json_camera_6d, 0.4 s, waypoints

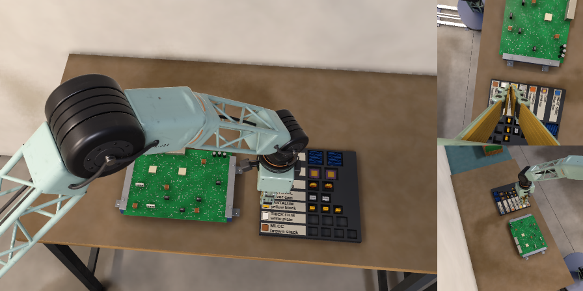R 135 145 1366, -2 50 87, 8 -86 50, 3. Base. Camera 2223, -1 -49 -87
{"arm": {"position": [0.135, 0.145, 1.366], "rotation": [-0.996, -0.080, 0.024, 0.081, -0.864, 0.497], "gripper": 0.003}, "base": [0.000, 0.000, 0.000]}

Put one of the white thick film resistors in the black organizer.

{"arm": {"position": [0.252, 0.173, 1.362], "rotation": [-0.997, -0.070, 0.044, 0.082, -0.865, 0.494], "gripper": 0.000}, "base": [0.000, 0.000, 0.000]}
